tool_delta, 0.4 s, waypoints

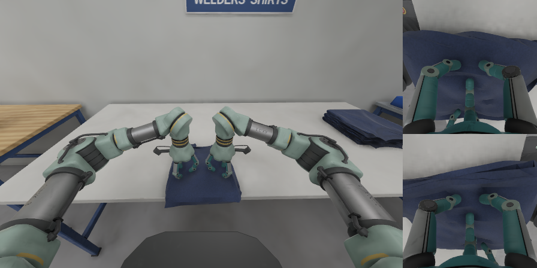R 81 456 375, 0 100 0, -57 0 -82, 41, tips 0 -28 146, 25 15 146, -25 14 146. L -74 457 370, 0 100 0, -58 1 82, 40, tips 0 28 147, 24 -14 147, -24 -14 147. Base. Head 0 36. Camera 496, 0 59 81, 100 0 0

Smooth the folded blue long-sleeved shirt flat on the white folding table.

R500501512500500500501t500500500i500499500m500500501 L500500513500500500501i500501500m500500500 B501500500 E500500
